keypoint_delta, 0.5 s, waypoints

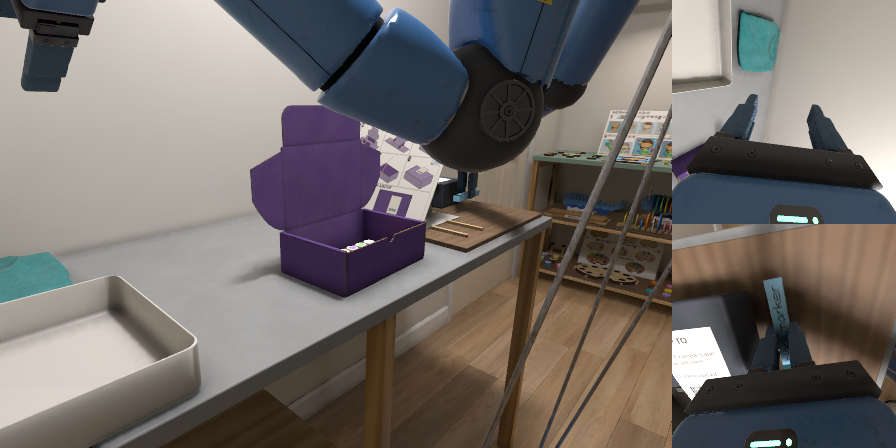R 380 250 1184, 7 99 11, 74 2 -67, 19. L -290 -53 424, -62 54 56, -40 -84 37, 70. Base. Camera 311, 0 28 96, 100 0 0

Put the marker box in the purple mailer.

R472465321454491500425499525 L500500499500500500500500500 B500500500
